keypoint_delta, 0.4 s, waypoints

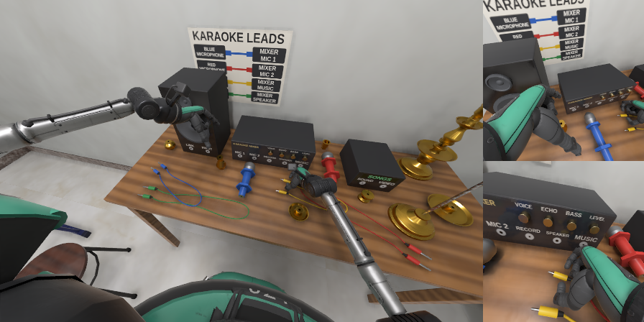R 195 589 404, -40 89 20, 46 1 89, 17, tips 17 25 106, 17 70 108, 6 44 74, -10 41 66, -22 39 60. L -103 346 439, 52 85 -8, -16 1 -99, 72, tips 15 12 123, 15 -105 124, 6 -44 75, -10 -40 66, -21 -39 59. Base. Head 14 45. Camera 592, -1 74 67, 100 1 0

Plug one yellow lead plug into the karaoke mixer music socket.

R498504498504501508496500493t501505500i500491500m500500500r500500500l500500500 L500500500501500504499500495t500500500i500500501m500500500r500500500l501500500 B500500500
